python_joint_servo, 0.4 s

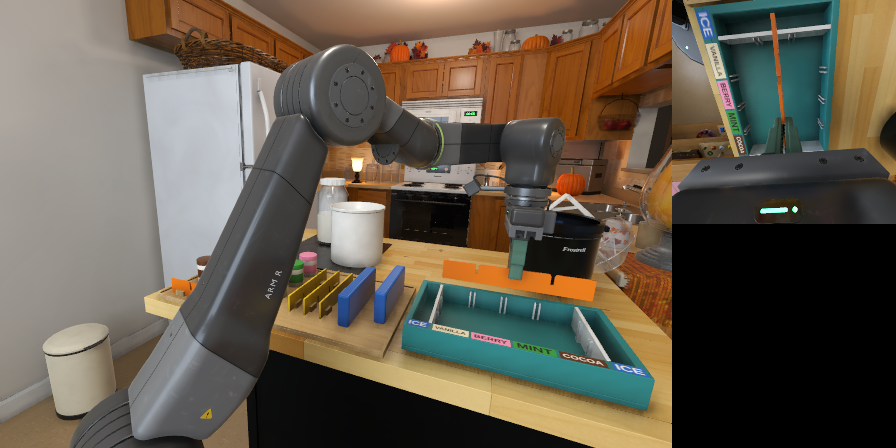R joints 0 38 50 0 93 59, 646 -67 133, -1 0 -100, 86 52 -1, 3. Torso joints 357. Base. Camera 66 -331 337, 56 80 -22, 82 -57 2
arm.servo_j([0.003, 0.660, 0.873, -0.001, 1.615, 1.023])
arm.gripper.move(0.003)
torso.move(0.357)
base.move(0.000, 0.000, 0.000)

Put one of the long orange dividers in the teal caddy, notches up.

arm.servo_j([-0.016, 0.715, 0.874, 0.002, 1.553, 1.042])
arm.gripper.move(0.000)
